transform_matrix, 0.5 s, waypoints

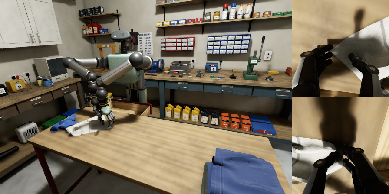R 438 -80 872, 0 1 -100, -100 -1 0, 0, tips 0 -5 145, 23 -5 144, 0 10 149, -23 -5 144. L 567 114 877, 0 0 -100, 17 -99 0, 42, tips 0 31 145, 23 -29 147, 0 -29 147, -23 -29 146. Base. Camera 1318 817 1463, -83 -41 -37, -42 91 -5
right matrix: 0.009 -1.000 -0.002 0.438 -1.000 -0.009 0.008 -0.080 -0.008 0.002 -1.000 0.872; gripper: 0.000; thumb: 0.000 -0.005 0.145; index: 0.023 -0.005 0.144; middle: 0.000 0.010 0.149; ring: -0.023 -0.005 0.144
left matrix: 0.985 0.171 -0.003 0.567 0.171 -0.985 -0.005 0.114 -0.003 0.004 -1.000 0.877; gripper: 0.042; thumb: 0.000 0.031 0.145; index: 0.023 -0.029 0.147; middle: 0.000 -0.029 0.147; ring: -0.023 -0.029 0.146
base: 0.000 0.000 0.000

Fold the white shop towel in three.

right thumb: 0.000 0.007 0.140; middle: 0.000 -0.003 0.144
left matrix: 0.985 0.171 -0.001 0.569 0.171 -0.985 -0.005 0.111 -0.002 0.005 -1.000 0.860
